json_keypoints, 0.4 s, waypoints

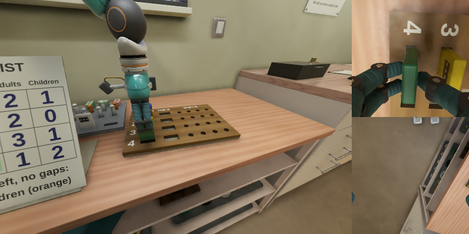R 318 -192 1294, 0 0 -100, 0 100 0, 126, tips 0 -75 146, 12 74 147, -12 74 147. L 305 331 866, 1 -1 -100, 52 85 0, 11, tips 0 14 145, 12 -14 146, -12 -14 146. Base. Head 46 30. Camera 171 65 1059, 60 62 -51, 72 -70 0
{"right": {"points": [317.9, -191.6, 1414.0, 318.1, -264.8, 1294.1, 318.1, -118.7, 1293.9], "thumb": [0.0, -74.9, 145.6], "index": [11.5, 73.6, 146.7], "middle": [-11.5, 73.6, 146.7]}, "left": {"points": [303.9, 332.3, 985.8, 313.6, 344.4, 865.8, 297.4, 318.2, 865.8], "thumb": [0.0, 13.8, 144.6], "index": [11.5, -14.2, 146.1], "middle": [-11.5, -13.9, 146.3]}, "base": [0.0, 0.0, 0.000], "head": [0.800, 0.532]}

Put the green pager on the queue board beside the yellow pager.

{"right": {"points": [318.1, -191.8, 1413.9, 318.2, -264.9, 1294.0, 318.3, -118.8, 1293.8]}, "left": {"points": [304.3, 331.3, 980.1, 310.6, 337.9, 860.1, 299.9, 321.0, 860.2], "thumb": [0.0, 4.4, 140.9], "index": [11.5, -6.4, 143.5], "middle": [-11.5, -6.0, 143.7]}, "base": [-0.1, 0.0, 0.000]}
